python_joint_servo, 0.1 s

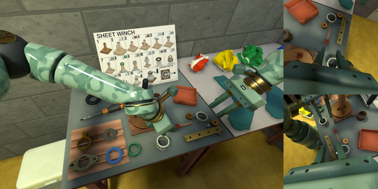R joints 98 59 -94 97 -83 84 -97, 491 -221 926, -13 56 -82, 97 23 0, 32. L joints 107 16 -115 111 -132 44 36, 455 -71 868, 24 -52 -82, -90 -43 1, 36. Torso joints 260. Base. Head 6 46. Camera 180 8 1296, 70 7 -72, 10 -100 0
right.servo_j([1.712, 1.021, -1.634, 1.691, -1.447, 1.467, -1.686])
right.gripper.move(0.032)
left.servo_j([1.863, 0.276, -2.008, 1.934, -2.299, 0.769, 0.630])
left.gripper.move(0.036)
torso.move(0.260)
base.move(0.000, 0.000, 0.000)
head.move(0.100, 0.797)

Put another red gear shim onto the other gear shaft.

right.servo_j([1.742, 1.118, -1.636, 1.713, -1.446, 1.527, -1.744])
left.servo_j([1.805, 0.195, -2.000, 1.809, -2.357, 0.797, 0.696])
head.move(0.102, 0.797)
